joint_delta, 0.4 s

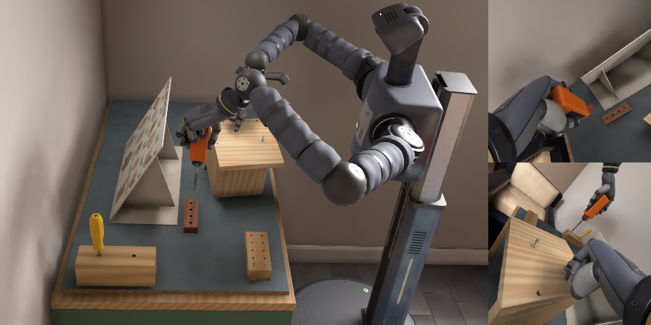R joints 104 45 -101 113 106 -30 -15, 490 -11 212, 18 29 -94, 21 92 32, 0, tips 21 44 80, 17 51 125, 7 43 74, -10 40 66, -22 39 59. L joints 109 59 -82 100 80 -80 45, 577 282 326, 5 -9 -99, -100 -3 -5, 36, tips 15 -20 124, 24 -71 125, 7 -71 125, -10 -42 56, -22 -42 51. Torso joints 691. Base. Camera 465 1508 1093, 0 -83 -55, -100 -5 8

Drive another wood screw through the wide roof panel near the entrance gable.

R493497494495498499496500t500501500i499502500m500500500r500500500l500500500 L534491537605592508500485t503466489i498518495m499517494r500500500l500500500
